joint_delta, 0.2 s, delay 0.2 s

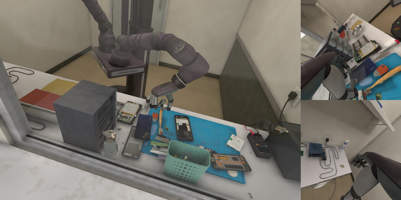R joints -23 30 30 52 126 -86 -143, 561 57 1160, 0 0 -100, 100 0 0, 114, tips 15 -24 137, 21 109 141, 4 109 141, -13 110 136, -28 111 118. L joints -68 -49 -93 41 -29 96 -99, 158 842 861, 10 16 -98, -83 56 0, 4, tips 16 -27 122, 17 -57 122, 6 -35 80, -9 -32 70, -22 -32 63. Torso joints 350. Camera 524 1289 1347, -46 -65 -60, -86 49 12

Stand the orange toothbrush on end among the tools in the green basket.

L466459496443470526469501t501500500i500500500m500500500r500500500l500500499
